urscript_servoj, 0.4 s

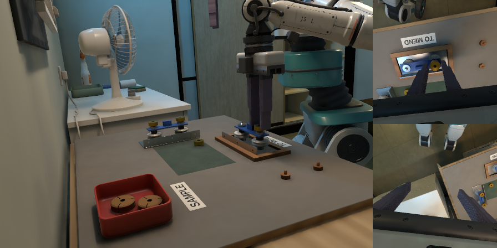R joints 131 10 -94 85 -50 97 -104, 372 8 353, 0 0 -100, 0 100 0, 128. L joints -44 61 55 130 78 -108 44, 246 464 86, 1 0 -100, -49 87 0, 35. Torso joints 317. Base. Camera 295 1189 273, 17 -95 -24, -98 -16 -8
servoj([2.2859, 0.1759, -1.6404, 1.4772, -0.8744, 1.6921, -1.8218]) # right
rq_move(0) # right
servoj([-0.7724, 1.0641, 0.9638, 2.2633, 1.3629, -1.8825, 0.7746]) # left
rq_move(185) # left
set_torso([0.317])
set_base([0.000, 0.000, 0.0000])

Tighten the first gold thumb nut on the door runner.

servoj([2.2866, 0.1759, -1.6399, 1.4764, -0.8739, 1.6929, -1.8223]) # right
servoj([-0.7756, 1.0717, 0.9645, 2.2572, 1.3707, -1.8817, 1.6185]) # left
set_base([0.000, 0.000, 0.0001])
